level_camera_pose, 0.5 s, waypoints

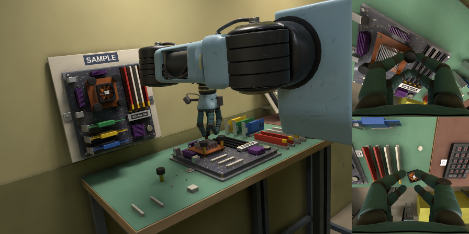R 405 224 1027, 0 100 0, 82 0 57, 16, tips 19 -16 131, 19 16 131, -19 16 131, -19 -17 131. L 90 277 945, 0 100 0, 47 0 88, 18, tips 19 16 130, 19 -18 130, -19 -4 126, -19 6 127. Base. Camera 350, -2 22 98, 99 11 0
R601556507500600500582500557016t500500500i500500500m500500500r500500500 L523569486500600500547500588018t500500500i500500500m500500500r500500500 B500500500

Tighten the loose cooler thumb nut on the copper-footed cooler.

Ri500501500r500501500 L517569484500600500595500469003t500476488i500535480m500521486r500479487
